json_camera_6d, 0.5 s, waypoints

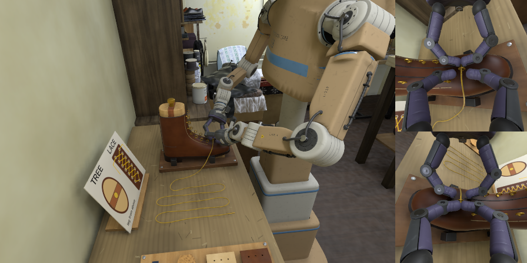R 65 32 997, -24 87 -44, -86 -40 -31, 0, tips 0 -8 130, 0 6 131. L 66 37 989, -39 14 91, 87 39 32, 15, tips 0 16 130, 0 -16 131. Base. Camera 642, -5 -86 -51
{"right": {"position": [0.065, 0.032, 0.997], "rotation": [0.443, -0.304, -0.843, -0.864, -0.396, -0.311], "gripper": 0.000, "thumb": [0.000, -0.008, 0.130], "index": [0.000, 0.006, 0.131]}, "left": {"position": [0.066, 0.037, 0.989], "rotation": [0.310, -0.911, 0.271, 0.865, 0.388, 0.318], "gripper": 0.015, "thumb": [0.000, 0.016, 0.130], "index": [0.000, -0.016, 0.131]}, "base": [0.000, 0.000, 0.000]}

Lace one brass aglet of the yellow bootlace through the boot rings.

{"right": {"position": [0.069, 0.015, 1.010], "rotation": [0.456, -0.235, -0.858, -0.843, -0.424, -0.332], "gripper": 0.000, "thumb": [0.000, 0.000, 0.125], "index": [0.000, -0.005, 0.123]}, "left": {"position": [0.079, 0.016, 0.981], "rotation": [0.313, -0.918, 0.242, 0.872, 0.379, 0.310], "gripper": 0.016, "thumb": [0.000, 0.016, 0.130], "index": [0.000, -0.016, 0.130]}, "base": [0.000, 0.000, 0.000]}
